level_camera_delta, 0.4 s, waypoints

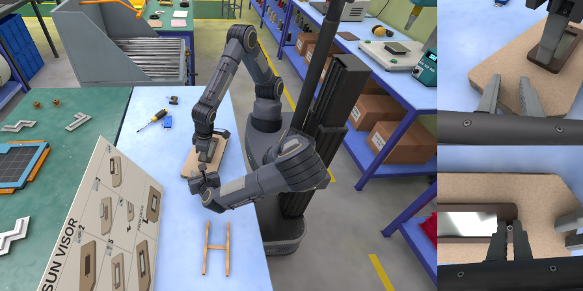R -32 741 692, 0 100 0, -14 0 -99, 7. L -59 751 616, -33 42 85, 93 0 36, 24. Camera 787, 3 70 72, 100 -4 0

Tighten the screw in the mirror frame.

R500501500501604500493 L500503500499500499500
